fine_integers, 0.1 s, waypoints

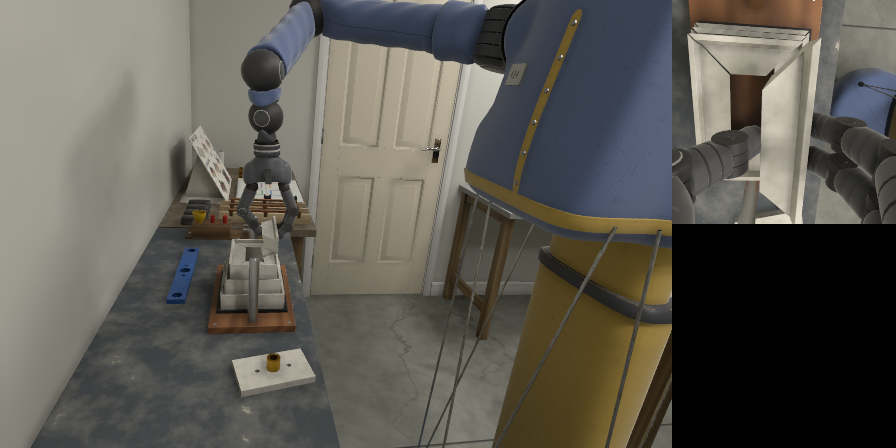R 598 -259 188, -7 0 -100, -100 2 7, 28, tips 0 -25 175, 15 25 177, -15 25 178. Camera 671 725 551, -22 -92 -33, -97 20 9
59754,-25926,18846,21635,-22156,-748,2785,0,-2547,17542,1517,2491,17746,-1517,2484,17779

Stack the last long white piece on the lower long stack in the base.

59693,-25982,17782,21633,-22166,-708,1424,0,-116,16533,1517,579,17092,-1517,472,17032
